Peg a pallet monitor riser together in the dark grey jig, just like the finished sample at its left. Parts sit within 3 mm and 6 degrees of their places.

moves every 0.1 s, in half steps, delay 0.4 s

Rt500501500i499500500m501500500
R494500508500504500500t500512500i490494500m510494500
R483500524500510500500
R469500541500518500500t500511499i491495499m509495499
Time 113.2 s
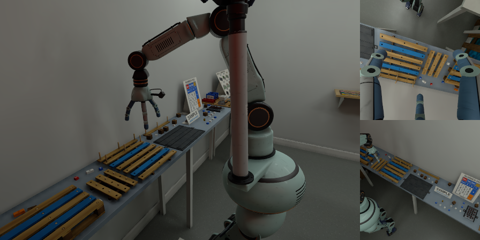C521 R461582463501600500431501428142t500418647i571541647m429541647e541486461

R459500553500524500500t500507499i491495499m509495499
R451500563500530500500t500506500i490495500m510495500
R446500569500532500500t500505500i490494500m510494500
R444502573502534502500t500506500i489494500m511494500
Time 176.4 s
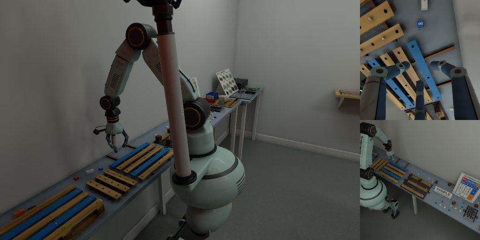C521 R416632491501600502488499599050t500467646i528516647m472516647e463497477

R463500449500464500500
R463500449500464500500
R465500449498466500500
R465500449498466500500
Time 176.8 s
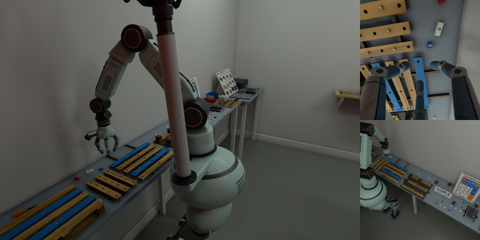C521 R409632481501600501465499594050t500467646i528516647m472516647e459499472

R463500449500464502500
R463500449500464502500
R465500449498466500500
R465500449498466500500
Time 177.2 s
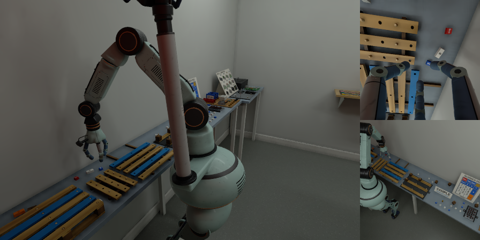C521 R400632468501600501438500579050t500467646i528516647m472516647e455501467

R465500449500464500500
R465500449500464500500
R465500449498466500500
R465500451498466502500
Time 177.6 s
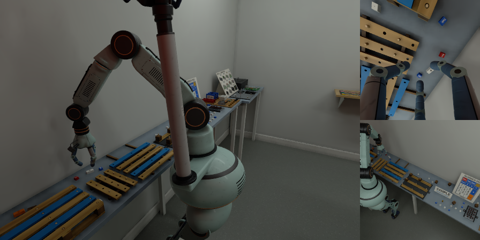C521 R392632457501600501419500559050t500467646i528516647m472516647e451505462

R463502451500466502500
R463504449500464500500
R465506449500464500500
R465508449500464502500
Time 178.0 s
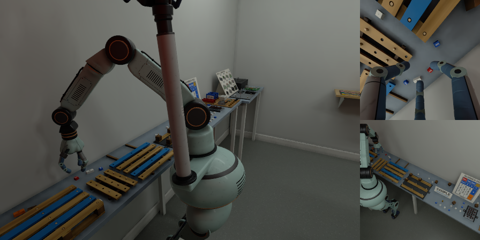C521 R384632446501600500406501535050t500467646i528516647m472516647e447509456

R465510449500464502500
R465510451498466500500
R465512451498466500500
R465514451500464502500
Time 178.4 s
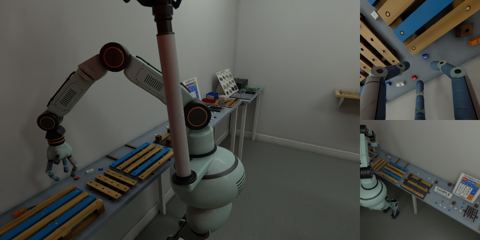C521 R376633434501600501400500508050t500467646i528516647m472516647e442514450

R465518451500464502500
R467518453500466502500
R469518455500468502500
R473516461500472500500
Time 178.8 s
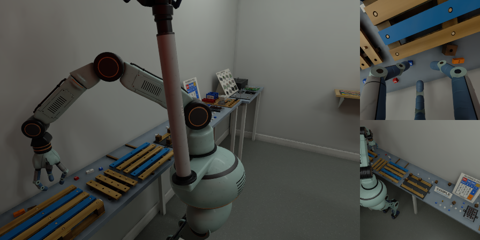C521 R368636424501600500402501481050t500467646i528516647m472516647e437522444

R479514472500478500500
R486510482500486502500
R494504490
R498500496498498500500
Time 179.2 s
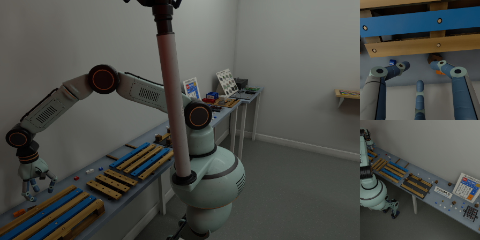C521 R361640413500600500410500457050t500467646i528516647m472516647e433532438

hold
R500500502500500500500
R500502502
R496516504
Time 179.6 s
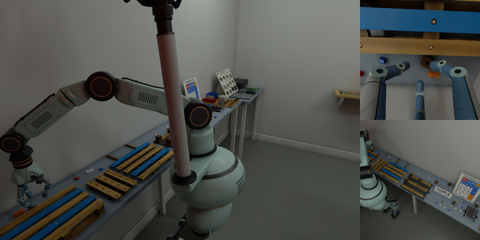C521 R359641410500600500414500449050t500467646i528516647m472516647e431537435

R494528506
R496530504
R498522502
R498512500
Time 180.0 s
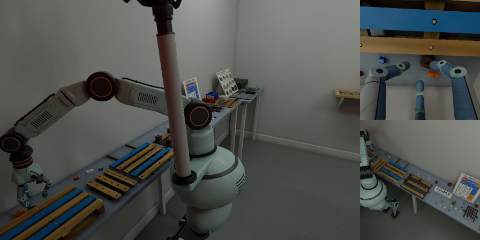C521 R359641410500600500414500448050t500467646i528516647m472516647e431537435

R500504500
Ri500501500
hold
hold
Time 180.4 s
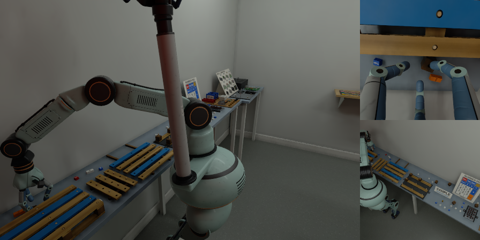C521 R358647411500600500414500448050t500467646i529516647m472516647e430541435

hold
R500502500
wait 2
R500502506
R498502512
R498502520
R497502526
R495500528
R497500526
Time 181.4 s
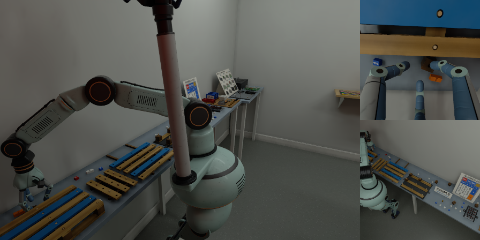C521 R358647411500600500414500448050t500467646i529517646m472516647e430541436

R498500520
R498500514
R498500508
hold
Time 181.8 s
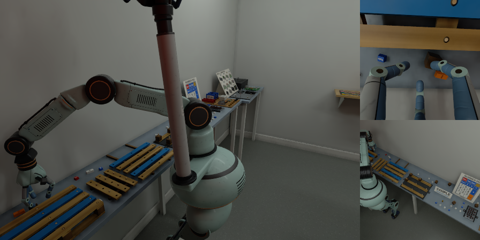C521 R357647416500600500414500448050t500467646i529517647m472516647e429541438

hold
hold
hold
R500486498500498500500
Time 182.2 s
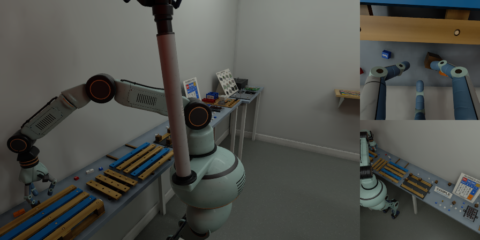C521 R356647420500600500414500448050t500467646i529517647m472516647e429540440

R502474494500496500500
R502472484500490500500
R501480474500486500500
R501494474500488500500
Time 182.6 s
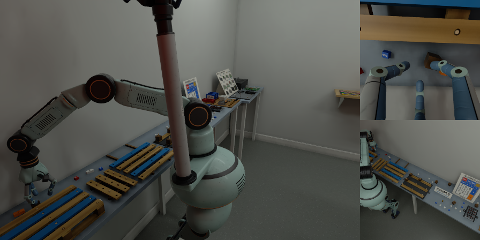C521 R356647420500600500414500448050t500467646i529517647m472516647e429541440

R502508482500490500500
R500508492
hold
hold
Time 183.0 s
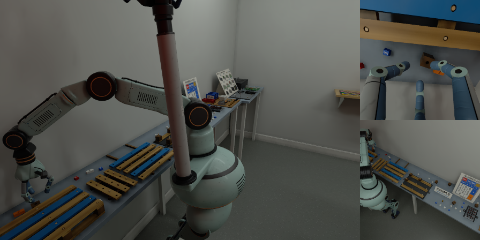C521 R357642416500600500419500442050t500467646i529517647m472516647e430538439

R500508496500494500500
R500516492500488500500
R500524488500484500500
R500530490500484500500
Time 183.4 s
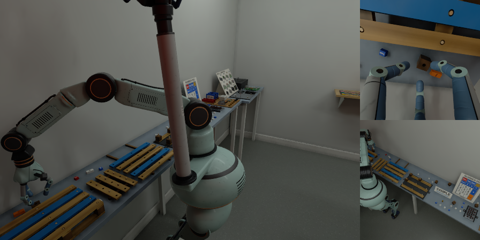C521 R357643414500600500421500439050t500467646i529517647m472516647e430539437

R500532494500490500500
R500528496
R500516498
hold
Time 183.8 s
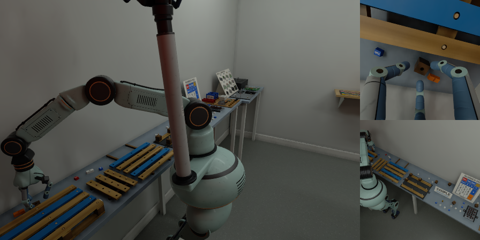C521 R357647412500600500427500432050t500467646i529517647m472516647e430541436

hold
Rt500505500i495497500m506497500
Rt500511500i490494500m511494500
Rt500511500i490494500m511494500
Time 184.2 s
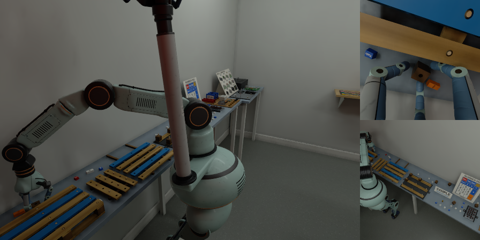C521 R357652411500600500429500430050t500467646i529517647m472516647e428545435

Rt500501500i498498499m503498499
Rt500503498i493496496m507496496
Rt500507496i487493493m513494493
Rt500512495i483491492m516492492
Rt500509496i484493493
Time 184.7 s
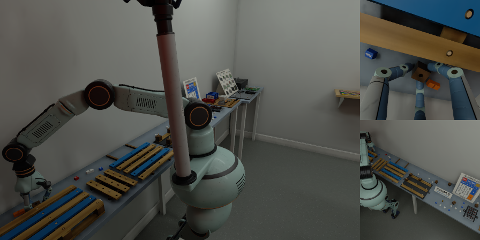C521 R357652411500600500429500430033t500476646i522513647m479512647e428545435

Rt500508497
hold
hold
R508482506500502500500
